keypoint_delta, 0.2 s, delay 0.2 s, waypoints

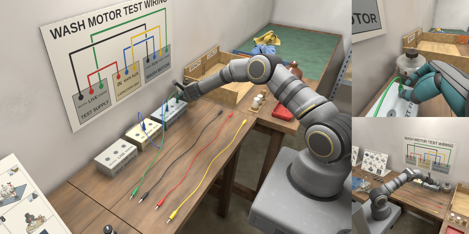R 16 652 1036, -57 73 38, 56 1 83, 7, tips 14 25 104, 13 51 106, 6 38 53. Base. Camera 742, 0 60 80, 100 0 0

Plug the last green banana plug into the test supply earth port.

R527480429456440518459431533t499496500i499507499m500499507 B500499500
